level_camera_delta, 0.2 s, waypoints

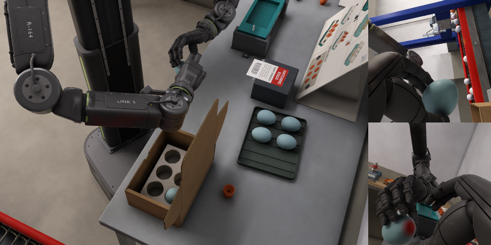R 11 795 740, 0 69 72, 50 -62 60, 54, tips 12 6 105, 20 73 105, 6 72 105, -9 34 55, -18 33 50. L 0 822 782, -12 41 -91, 93 37 4, 38, tips 13 -13 105, 17 -65 106, 4 -62 105, -10 -57 102, -23 -59 92. Base. Camera 989, 0 82 58, 100 0 0

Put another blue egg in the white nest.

R493516521498500500499t500500500i500499500m500499500r500500499l500500500 L500500500500500500485t500496500i500503500m500500499r500500500l500500500 B500500500
